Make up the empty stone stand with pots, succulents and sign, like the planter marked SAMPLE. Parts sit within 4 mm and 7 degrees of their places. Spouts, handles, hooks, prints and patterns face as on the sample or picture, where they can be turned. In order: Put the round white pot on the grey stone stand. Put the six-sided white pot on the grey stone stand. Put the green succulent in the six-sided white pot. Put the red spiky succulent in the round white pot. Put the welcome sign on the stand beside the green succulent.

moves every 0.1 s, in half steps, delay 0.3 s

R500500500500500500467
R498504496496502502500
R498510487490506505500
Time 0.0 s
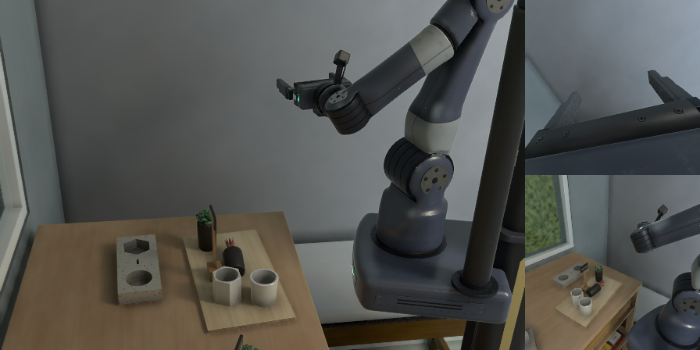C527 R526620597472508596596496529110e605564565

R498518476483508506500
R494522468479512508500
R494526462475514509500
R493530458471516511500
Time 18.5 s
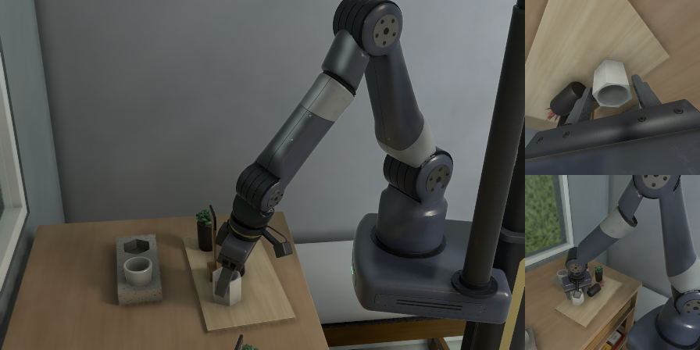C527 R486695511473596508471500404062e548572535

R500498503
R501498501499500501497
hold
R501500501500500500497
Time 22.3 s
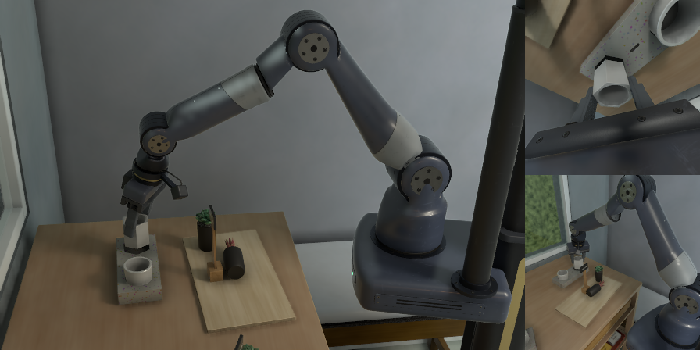C527 R437686546473596507469499405051e524584550

R499514501501502501500
R499522501
R500524500
R503524500
R504522501
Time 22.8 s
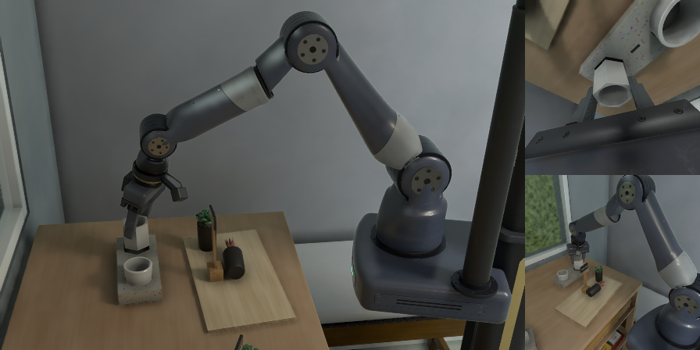C527 R437688546473596508469499405051e523585550

R501516501
R501512501
R501506501
hold
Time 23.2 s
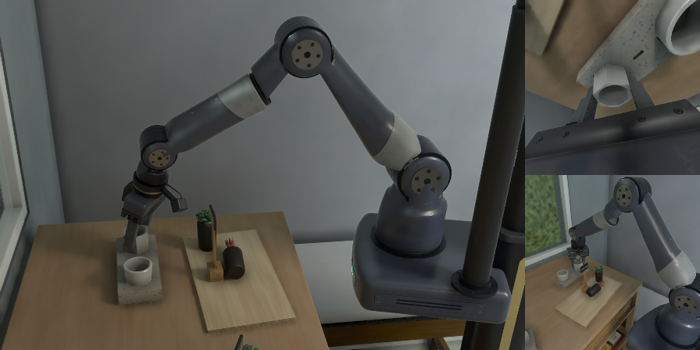C527 R437694546473596508469499405051e521588550

hold
R503504503500500500515
hold
R501502501
hold
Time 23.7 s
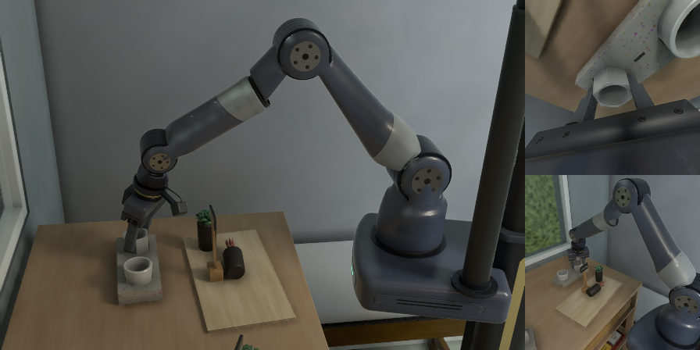C527 R436695546473596508469499405051e520588550

hold
hold
R504486501500500500508
R510470501
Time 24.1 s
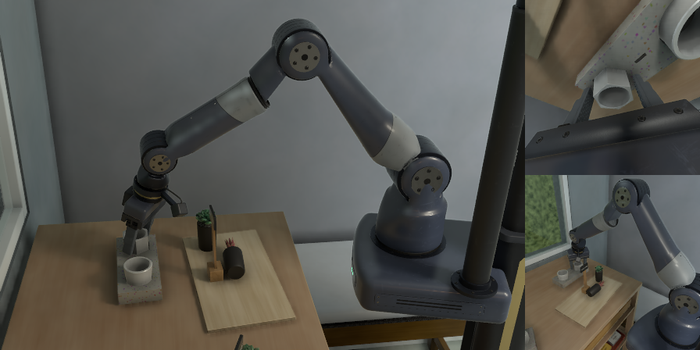C527 R436695546473596508469499405066e520588550

R521450501500496500500
R535436503500494500500
R557434509500488500500
R577442514500484500500
R587456518500480500500
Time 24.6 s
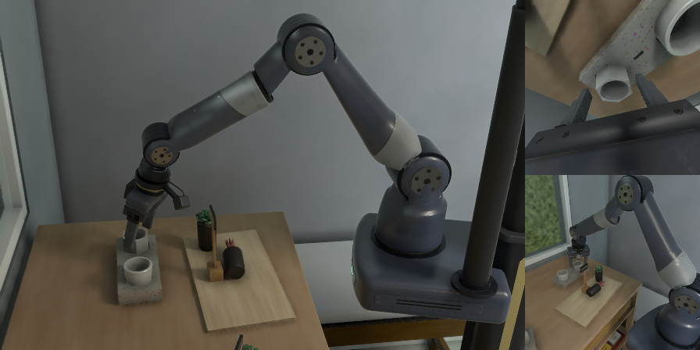C527 R438690546473596508470499405074e524585550

R593466520499478499500
R593470520500476497500
R590474520501478499500
R580490519501480499500
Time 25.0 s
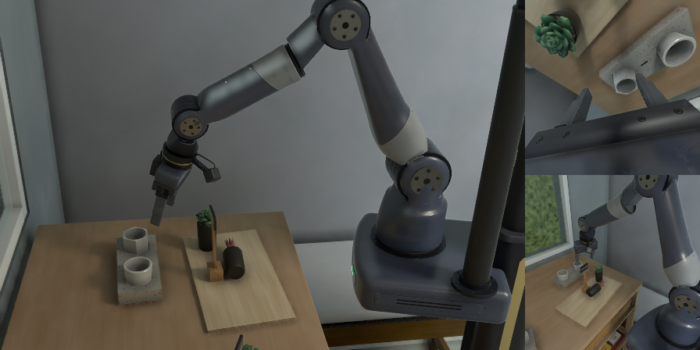C527 R453677548471596505481499402074e540573553

R566506517500482497500
R536518511499488499500
R510522504
R499516501
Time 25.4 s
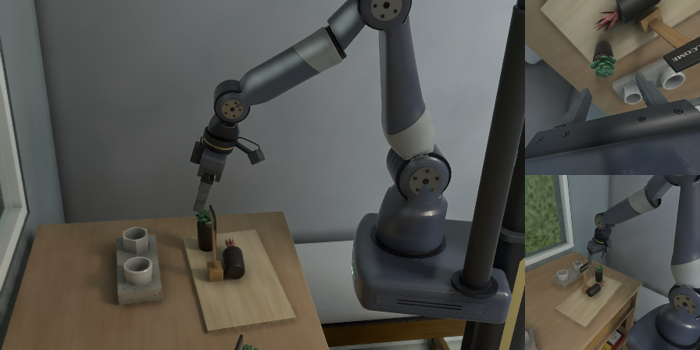C527 R473672553471596500498500400074e558565556

hold
hold
hold
hold
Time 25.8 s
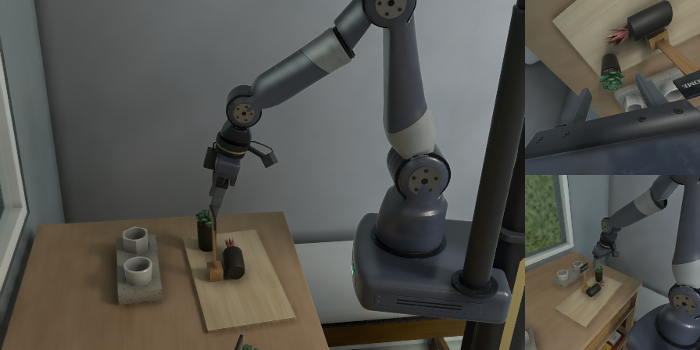C527 R477676554472596498503499400074e558565557

hold
R499500499
R497500500
hold
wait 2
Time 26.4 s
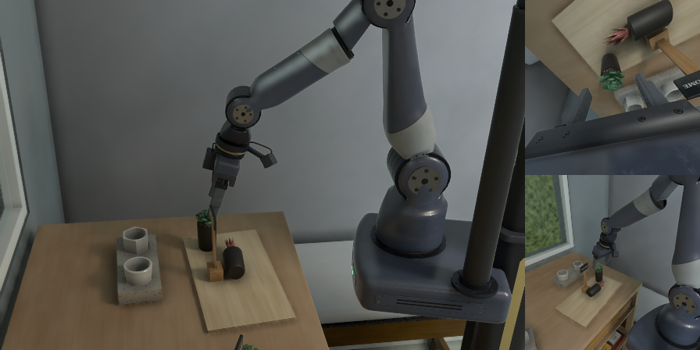C527 R476676554472596499503499400074e558565557

R499510501500500500497
R496522502
R492540503501500499500
R489550503501500499497
R487544502
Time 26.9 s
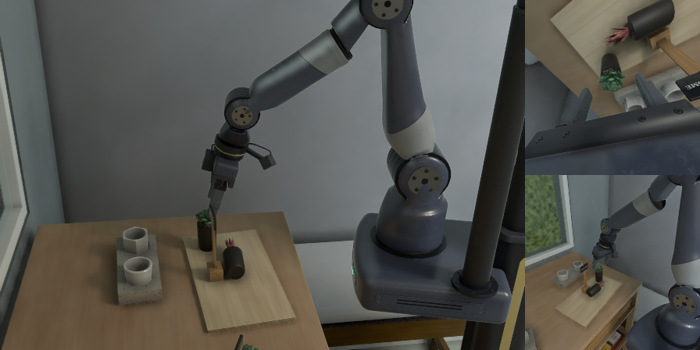C527 R476678554472596499503499400071e557566557

R492528500
R497512500
hold
hold
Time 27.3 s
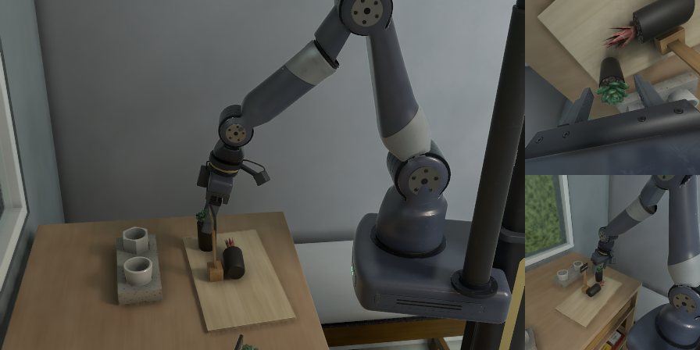C527 R473688554473596499503500400068e547569556

hold
R501500501
hold
R503500503
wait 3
R500500500500500500497
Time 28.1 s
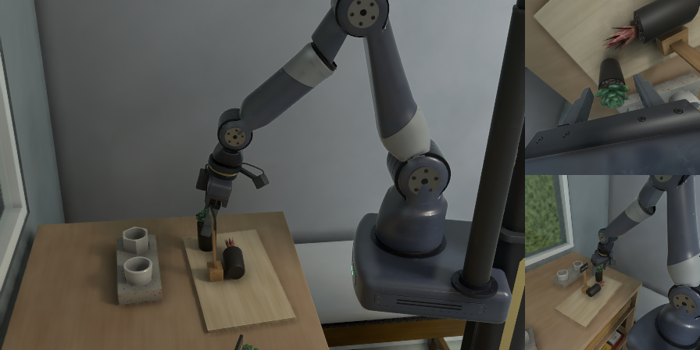C527 R473688555473596499503500400068e547569556

hold
R501498501500500500497
hold
R501500501500500500497
hold
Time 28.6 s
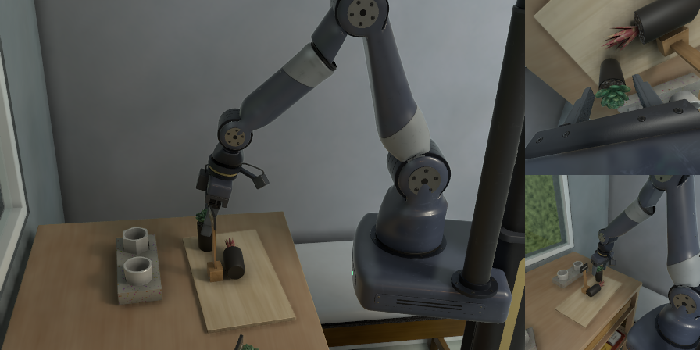C527 R473689555473596499503500400062e547569556

R501498501500500500497
R503498500
R503500500499500501497
hold
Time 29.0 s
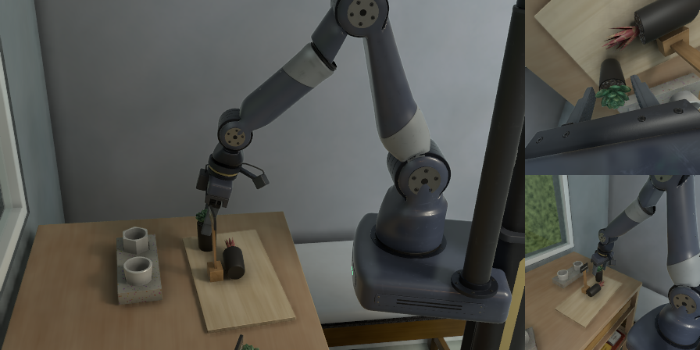C527 R473689555473596499503500400059e547570556

R500498503500500500497
hold
R500498500
hold
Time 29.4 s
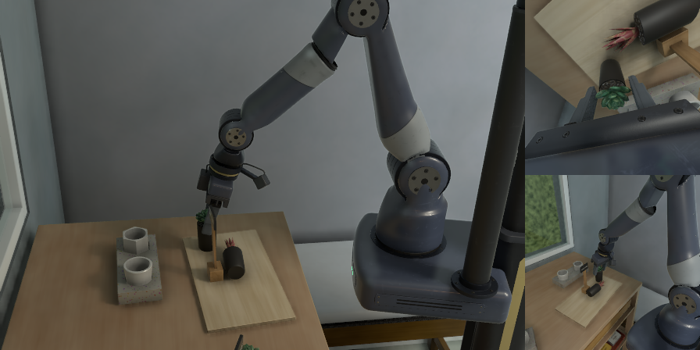C527 R473689555473596499503500400053e547569557

hold
hold
R496486502
R487470502
R472450501
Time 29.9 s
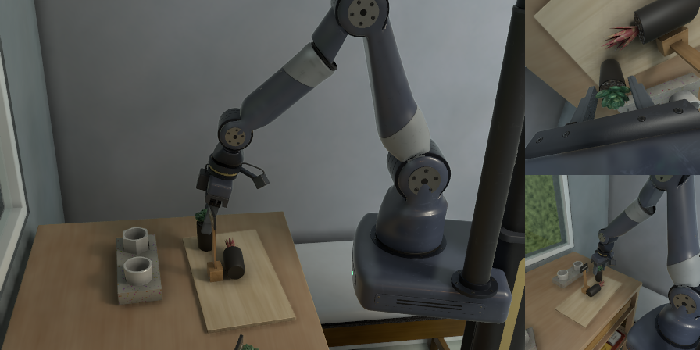C527 R473688555473596499503500400051e547569556

R453436498
R433436490500498500500
R419446482500496500500
R410458477
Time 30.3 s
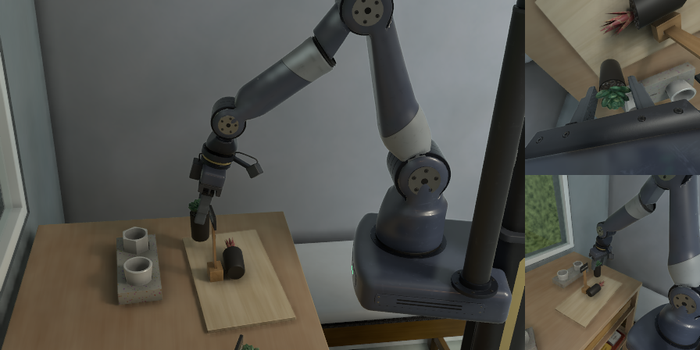C527 R468680555473596499503500400051e549569557

R407468474499498499500
R410486474499496499500
R423502478500496500500
R454516488500498500500
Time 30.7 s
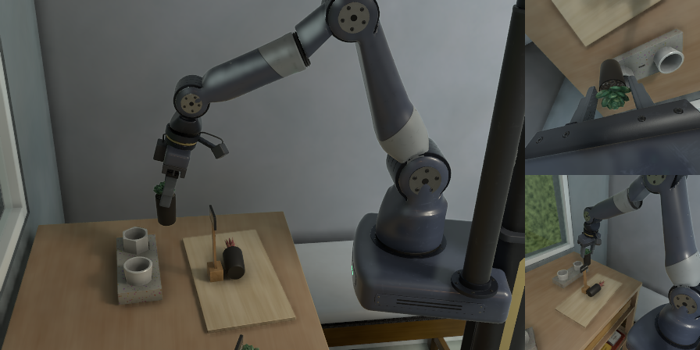C527 R450669550473596498505500400051e542572555

R484522496
R500514500
R503504500
hold
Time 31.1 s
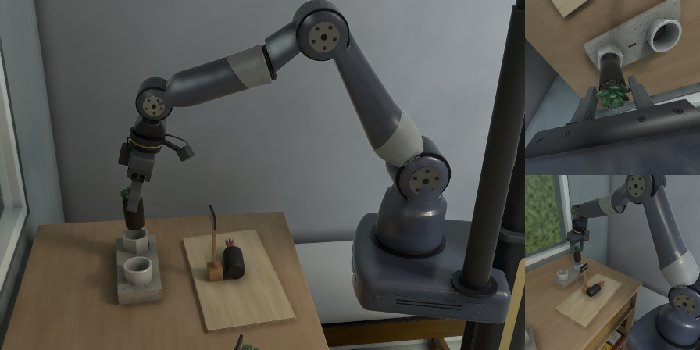C527 R436672546475597498507499400051e529581553

hold
hold
hold
R503496503
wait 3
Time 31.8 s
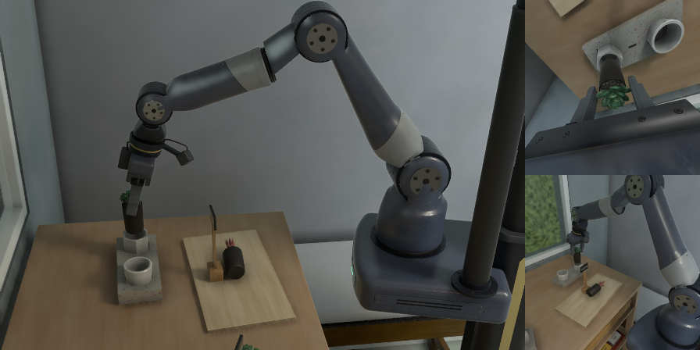C527 R436673546474597497507499400051e529581553

R504508501500498503500
R506518500499498504500
R506532500
R503544500
R501548501
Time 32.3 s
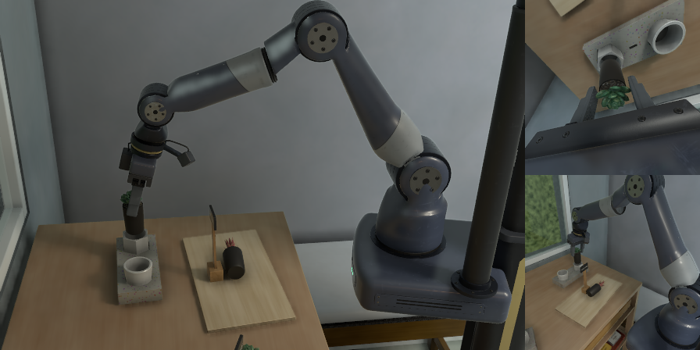C527 R436674546473596497508499400051e529580553

R501544501
R503532500
R503518500
R501506501
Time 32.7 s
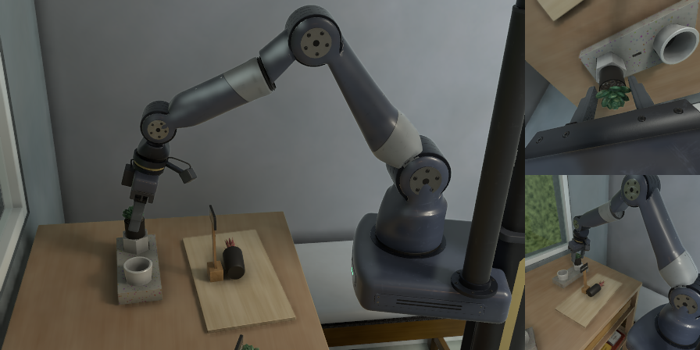C527 R437684546473596497508499400051e526583553

hold
hold
R503498500500500500515
hold
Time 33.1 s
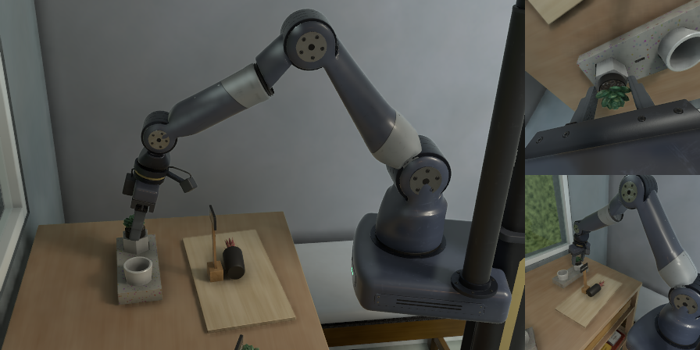C527 R437688546473596497508499400051e524584553

hold
hold
hold
hold
R510486501500500500497
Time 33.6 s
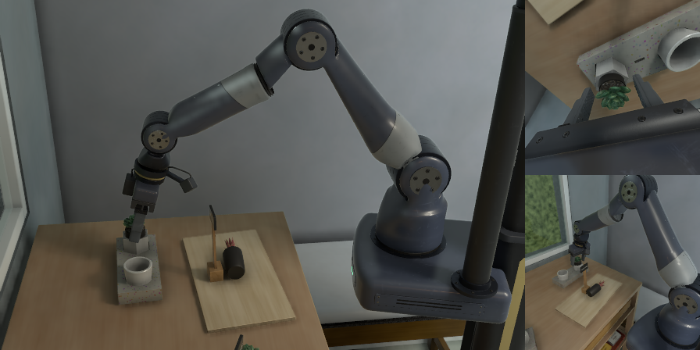C527 R437688545473596497508499400066e524585553

R521472501499502499496
R538460500494510495500
R551456501491520489500
R555462502489526485500
R552476502488528483500
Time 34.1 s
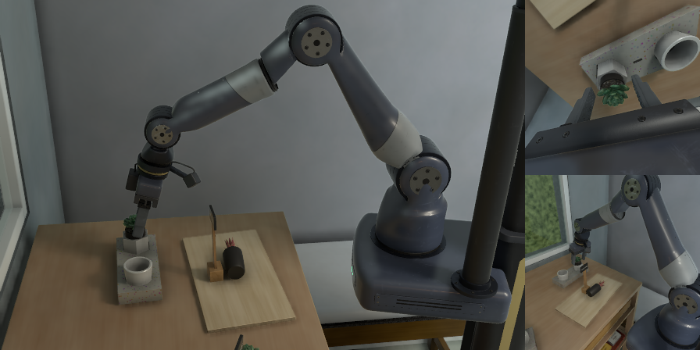C527 R440684545474596496506498400062e526583553

R548488501487530482503
R544494500485530481500
R540496501487530482500
R540500501487530482500
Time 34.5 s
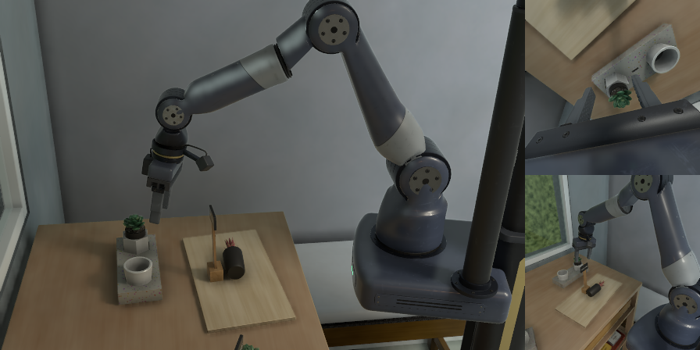C527 R452677545485598491483489402062e534576555

R538502500485530484500
R535504500485530484500
R535504500487530482500
R535504500487530482500
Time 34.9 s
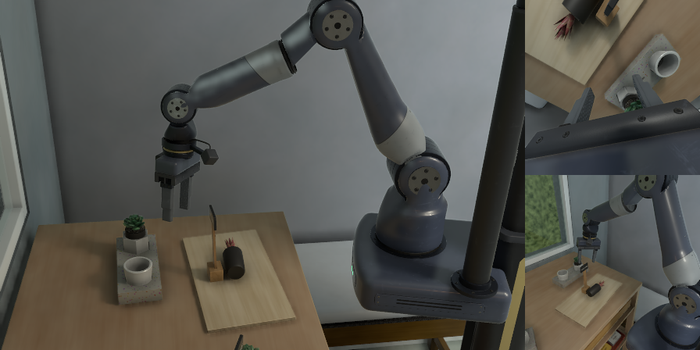C527 R459677545494599484462483409065e536575556

R535502500487530482500
R535502500485530481500
R534504501487530482500
R535504500487528482500
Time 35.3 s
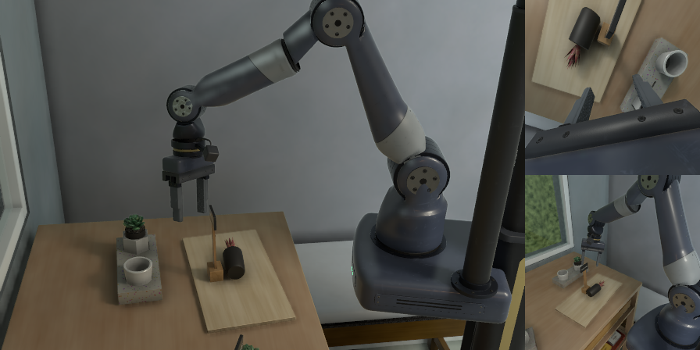C527 R467678545503597474440481423065e537575558

R534502499485530484500
R534502499485530484500
R534502499487530482500
R534504499487530482500
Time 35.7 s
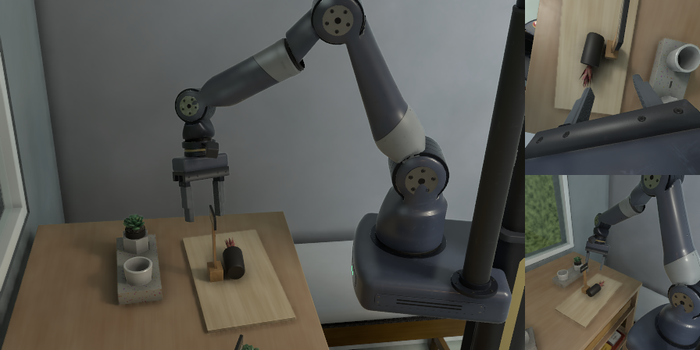C527 R475679545509592461419484443065e538574562

R531504499487528482500
R532508497487528482500
R532518494485530484500
R531526493487528485500
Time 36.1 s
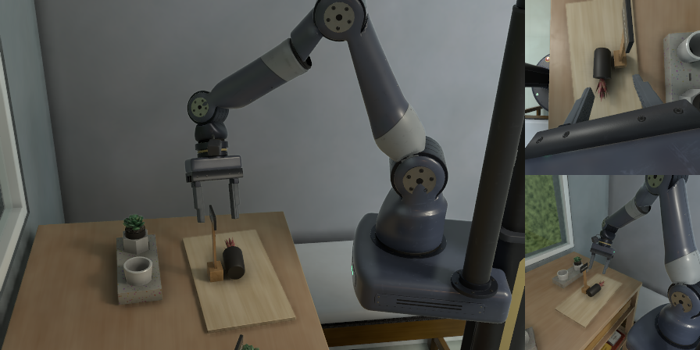C527 R481679545510586451408489462065e539574564

R521530492491518489500
R512528492497508494500
R504518496
hold
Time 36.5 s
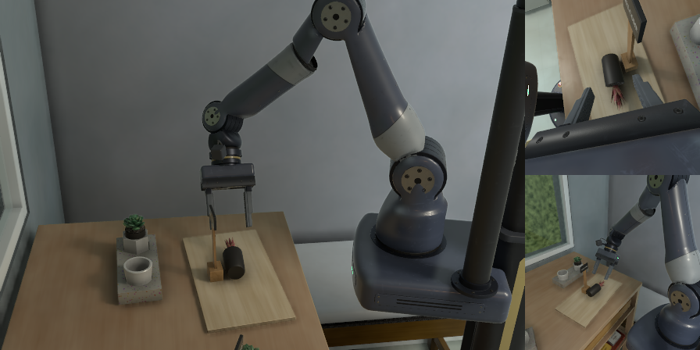C527 R488684543509580440401499483065e539574567

hold
hold
R501508496497500500497
R501522493497500500496
R501538490500498500500
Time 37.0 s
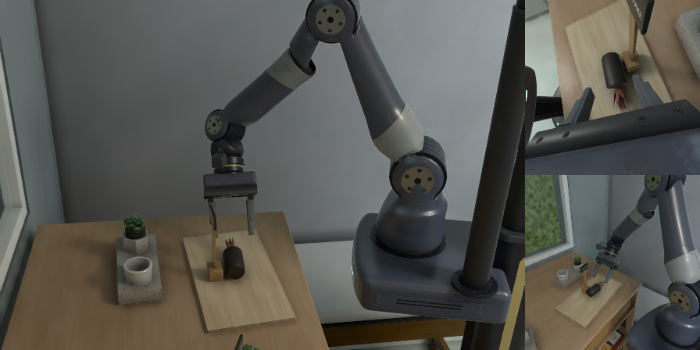C527 R488687542509579440401500485065e536576567

R499548486500498500497
R501542487
R503528494
R503514497
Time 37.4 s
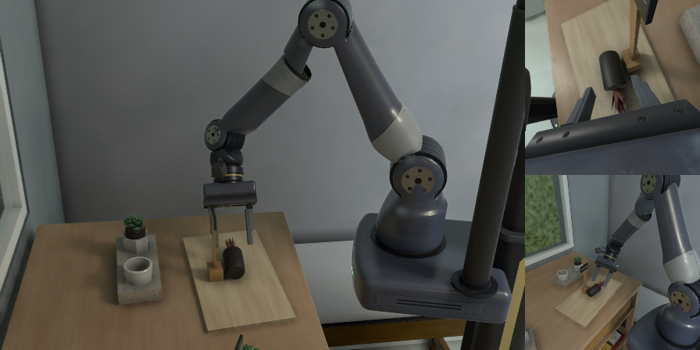C527 R488694540510579439401500484058e533578567

hold
hold
hold
R501498501500500500497
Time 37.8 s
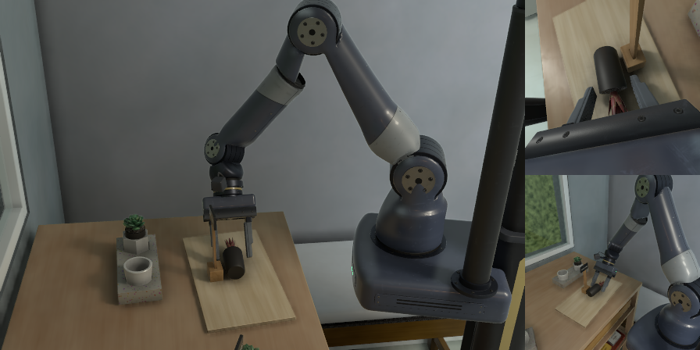C527 R488699539510578439401500484058e528582567

R501498501500500500496
hold
R501498501500500500497
hold
R500500500500500500497
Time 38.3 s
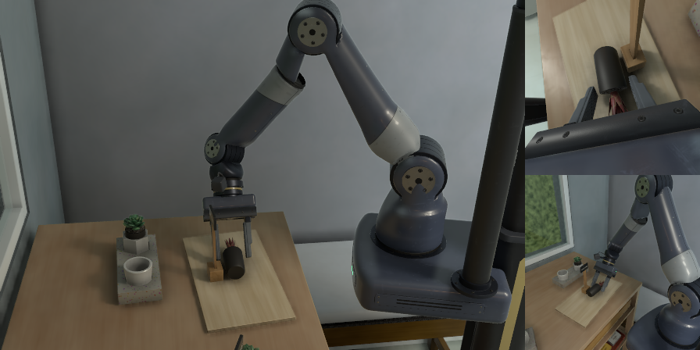C527 R488699539510579439401500484054e528582567

R501500499
R503498500500500500497
hold
R501500501499500501497
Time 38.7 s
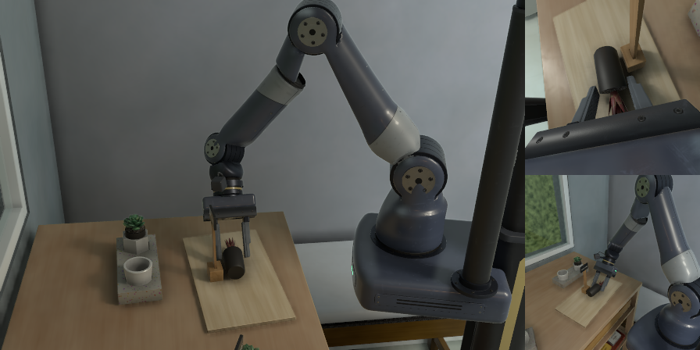C527 R488699539510579439401500484048e528582567

hold
R501498501500500500497
hold
hold
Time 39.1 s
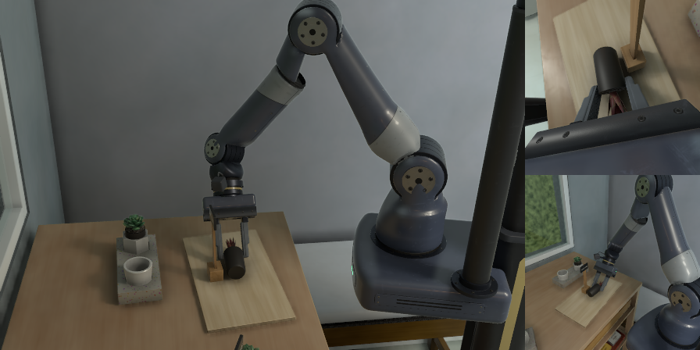C527 R488699539510578439401500484042e528582567

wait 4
R500500500
hold
hold
hold
R503486500
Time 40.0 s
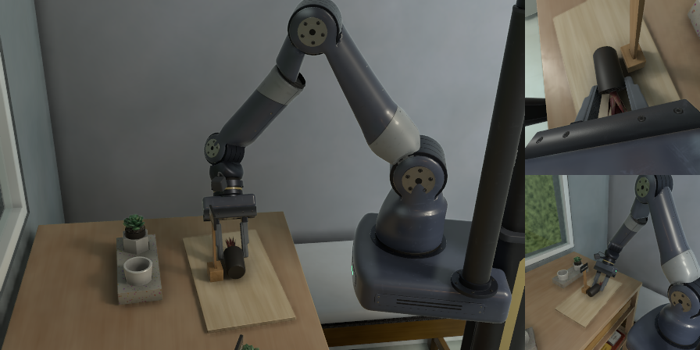C527 R488699539510578439401500484041e528582567

R506472500
R510454501
R511442502
R509446502
R507464501
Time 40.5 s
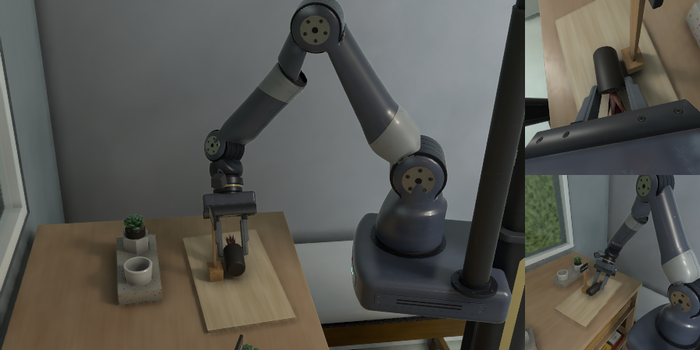C527 R488696539510578439401500484041e530580567

hold
R501494501
hold
hold
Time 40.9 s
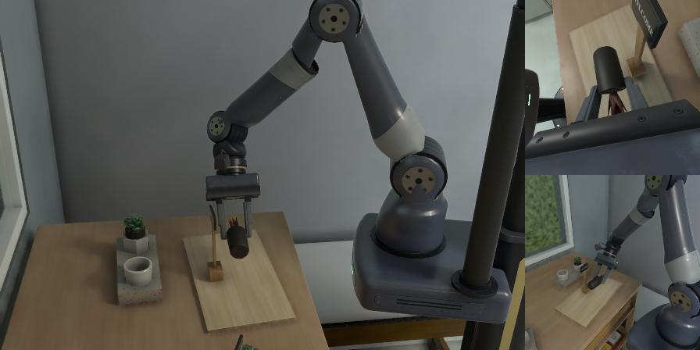C527 R490686539510578439401500484041e538575566

R503484497
R504466496501500501500
R505440494503498503500
R505420491506496503500
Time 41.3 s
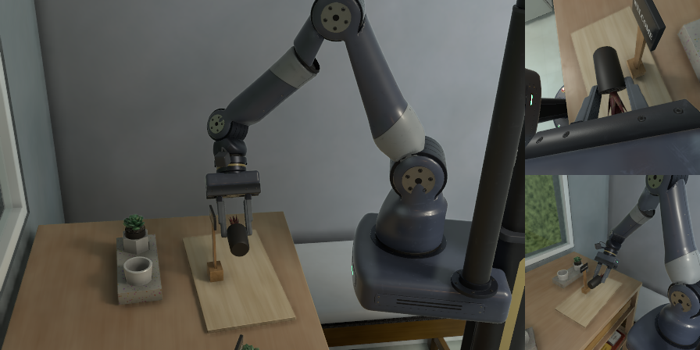C527 R490685539510578439401500484041e538574566

R501410487513494507500
R495408487519492512500
R488418489523488516500
R483434492526486519500
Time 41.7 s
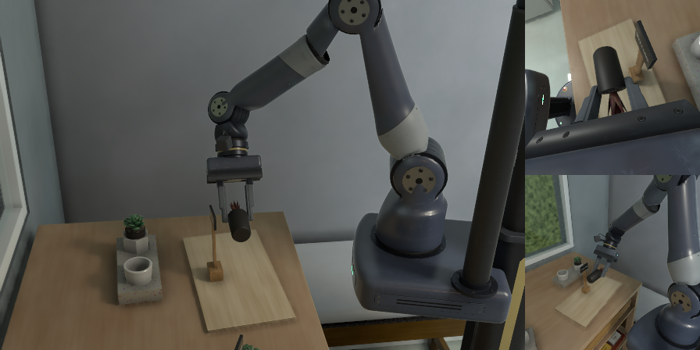C527 R491673538510580441402499483041e548569563

R480452492528486517500
R477462492528486517500
R474470495529486519500
R476476497529486519500
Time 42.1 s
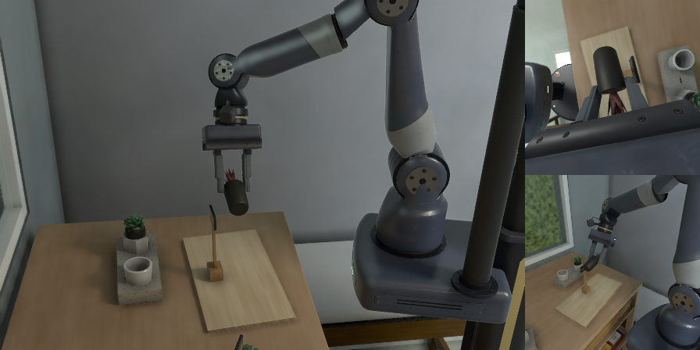C527 R488654535503591459404491472041e563564557

R476482497528486520500
R474486498528486520500
R473488500529486519500
R472490498529484519500
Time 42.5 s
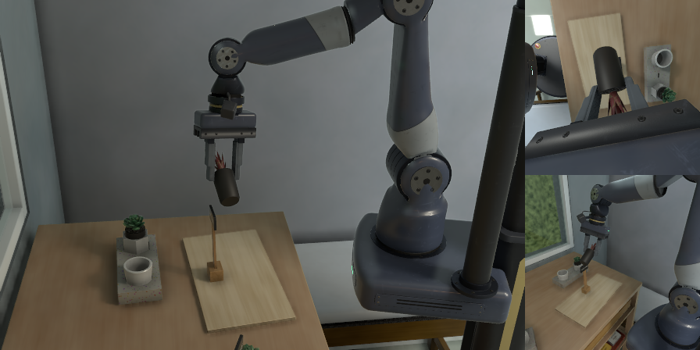C527 R483649533495597477409486461041e566563555

R472492498529484519500
R472492498529486519500
R470496497528486517500
R469498496528486517500
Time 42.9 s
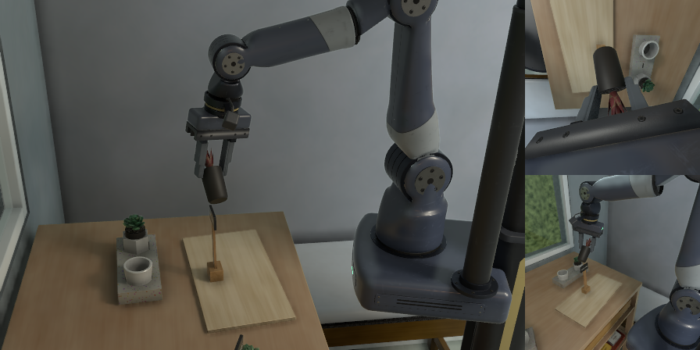C527 R477646532482598498417483447041e567563553

R467502494529486519500
R464504492528486520500
R463510490528486520500
R460514487529486519500
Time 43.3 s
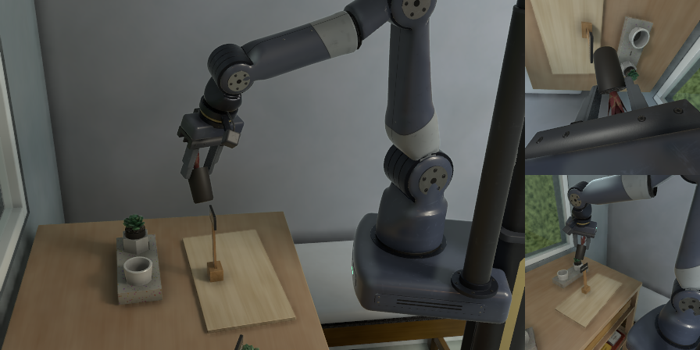C527 R469646531466592518426486434041e564564549

R455524483529486519500
R450534481528486517500
R445550477525486517500
R441562473522488515500
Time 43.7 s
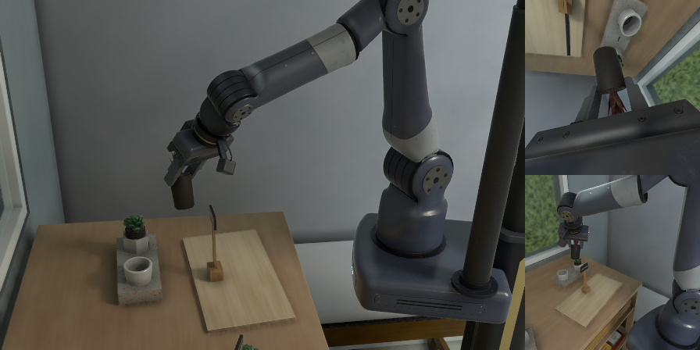C527 R462648529453582531434491425041e559566545

R447568472513492509500
R455568475507496507500
R468552481
R480536489
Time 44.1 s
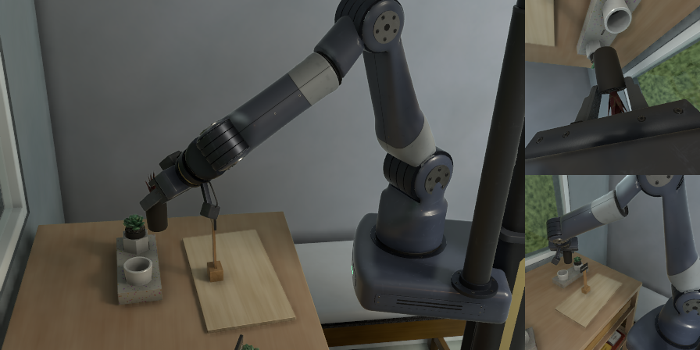C527 R448661523439568541443500418041e543575533

R493516499
hold
hold
R501498501
